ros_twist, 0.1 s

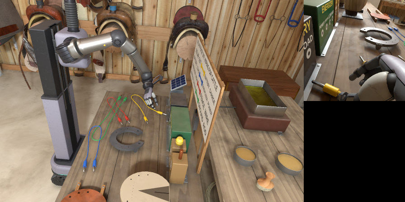R 567 -194 45, 57 -24 -79, -39 -92 0, 15, tips 13 20 105, 13 59 106, 5 37 63, -8 34 56. Base. Camera 555 -1248 759, -1 84 -54, 100 6 7

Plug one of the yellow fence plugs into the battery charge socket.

twist: {linear: {x: 0.056, y: -0.022, z: -0.053}, angular: {x: 0.00, y: 0.00, z: 0.00}}
gripper: {position: 0.015}
thumb: {thumb_x: 0.000, thumb_y: 0.000, thumb_z: 0.000}
index: {index_x: 0.000, index_y: 0.000, index_z: 0.000}
middle: {middle_x: 0.000, middle_y: 0.000, middle_z: 0.000}
ring: {ring_x: 0.000, ring_y: 0.000, ring_z: 0.000}
cmd_vel: {linear: {x: 0.000, y: 0.000}, angular: {z: 0.00}}
